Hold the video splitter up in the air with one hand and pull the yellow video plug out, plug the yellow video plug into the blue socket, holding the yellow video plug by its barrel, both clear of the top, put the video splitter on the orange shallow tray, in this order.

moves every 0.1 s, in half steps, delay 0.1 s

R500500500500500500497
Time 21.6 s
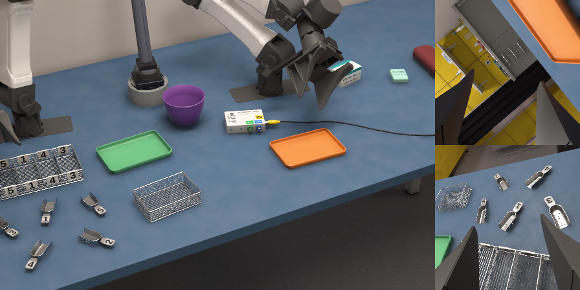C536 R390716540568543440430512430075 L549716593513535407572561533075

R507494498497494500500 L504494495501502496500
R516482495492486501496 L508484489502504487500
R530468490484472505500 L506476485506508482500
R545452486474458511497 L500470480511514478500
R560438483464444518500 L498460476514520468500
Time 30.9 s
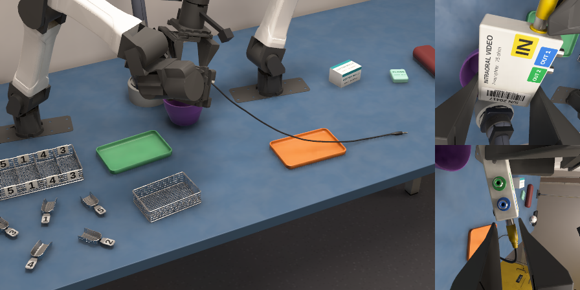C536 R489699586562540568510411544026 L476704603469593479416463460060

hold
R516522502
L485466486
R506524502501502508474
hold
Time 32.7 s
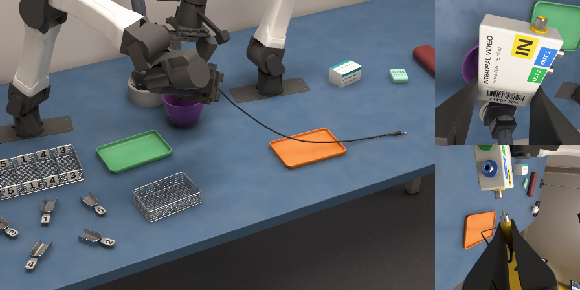C536 R497697578571544555509417554010 L472706611466594496414467462060

R559474422463534492500 L471496586549516504500
R538500466482528511500 L486484529522502497500
R527506478490526517500 L493482500505496494500
R514512501497518520500 L502486471493488490500
R499526522508510526500 L511488448481482488500
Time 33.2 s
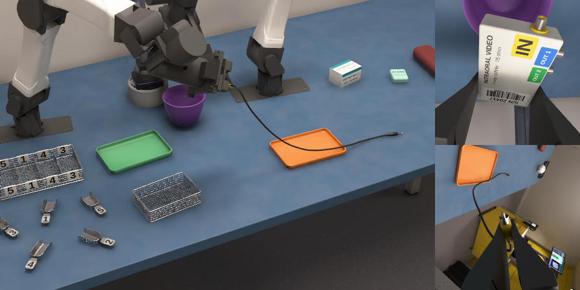C536 R505689565583546532513430570010 L467708625466591524410476465060

R483542542518502533500 L518486433474478488500
R476546552522498537500 L521484426468476489500
R479540544519498532500 L517484438
R486532532
hold
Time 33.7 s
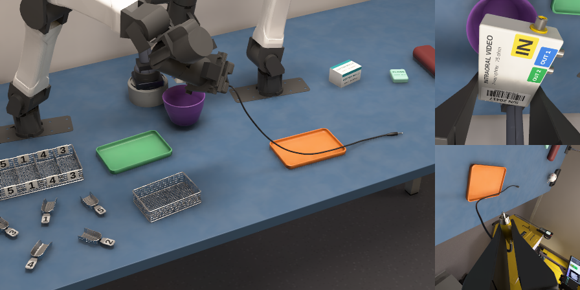C536 R503694571576555535522428565010 L470708617471595511411478459060

hold
R500510503504502508500
hold
hold
hold
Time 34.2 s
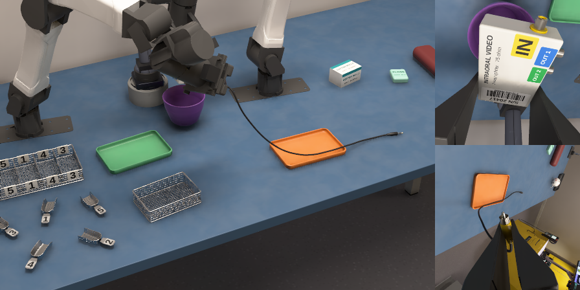C536 R502695572574557536525427564010 L470708616472596509412478459060

hold
hold
hold
hold
hold
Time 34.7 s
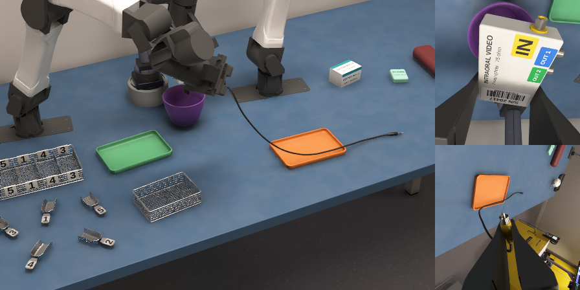C536 R502695572574557536525427564010 L470708616472596509412478459060

hold
hold
hold
R505504496502504504500 L495488486494496501500
R499498482502512504500 L494492488492494497500
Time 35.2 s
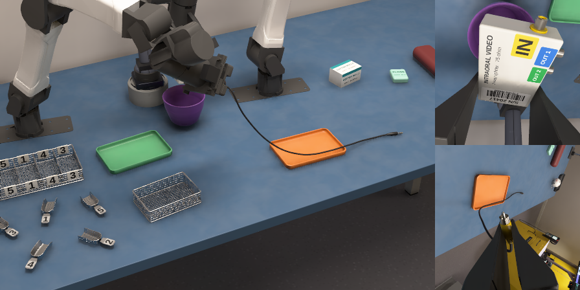C536 R502695572574557536525427564010 L470708616472596509412478459060

R490492463501524506500 L494494488490494493500
R481490446504540508500 L497496478481488486500
R473490432506554512500 L503496462471484478500
R464488418511568516500 L510496447462478471500
R460484413514578518500 L517496428454472465500
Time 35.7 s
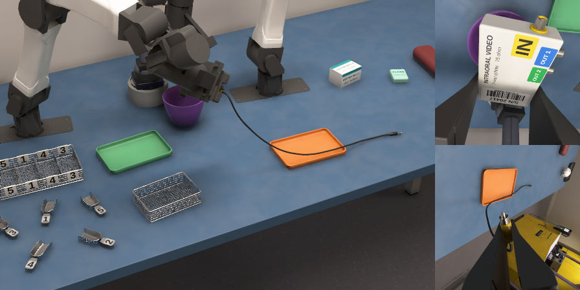C536 R499696567574561528537427558010 L470709614479598503411482458060

R460480413514584521500 L525494414447468460500
R458486416518588523500 L530492403442466457500
R459484414518592523500 L540488393438464456500
R463486412519594522500 L548482383436462455500
R466500409521596526500 L548480373434462458500
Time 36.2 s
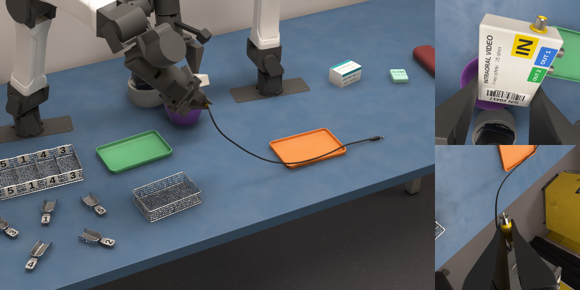C536 R494695554573569502565430529010 L474711602503598479415492448060

R466518412526596529500 L544478365430462460500
R467520418527596530500 L547476358428464459500
R470514420526596529500 L546472355427466458500
R479514432523592530500 L546468349426468455500
R485522446523590530500 L545462346426470455500
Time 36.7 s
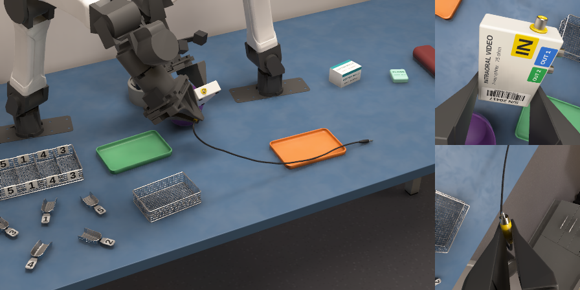C536 R490696541558579479578439487010 L483713583535583456425496434060

R486528462523584530500 L544460351430474457500
R488528473520576527500 L540458360434478461500
R492524487518562523500 L530456383445486464500
R497520498514550518500 L519456404457494468500
R500518503 L508460433
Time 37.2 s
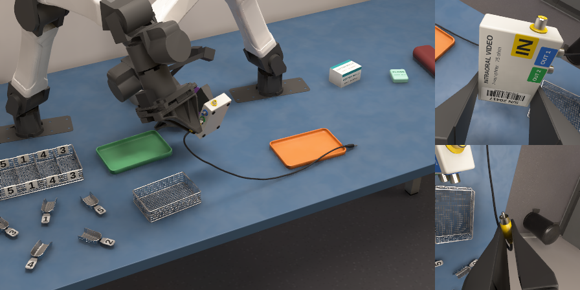C536 R489698535537587468572452451010 L492712561560558444435493424060

R503516510
R506514512
R510510510504510505500 L493474480488504489500
hold
hold
